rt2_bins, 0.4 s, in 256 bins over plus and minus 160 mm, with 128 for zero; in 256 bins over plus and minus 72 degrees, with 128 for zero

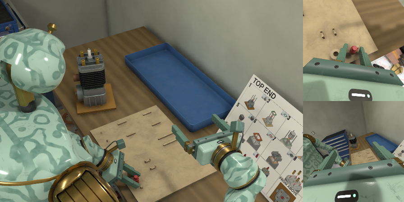R 423 -200 389, 24 97 -7, 97 -24 -9, 110. L 365 -4 33, 55 -49 -67, -67 -75 0, 35. Base. Camera -153 -722 1109, 49 60 -64, 77 -64 -1

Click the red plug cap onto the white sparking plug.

0 128 128 128 128 128 128 0 128 128 128 128 128 128 233 128 128 128
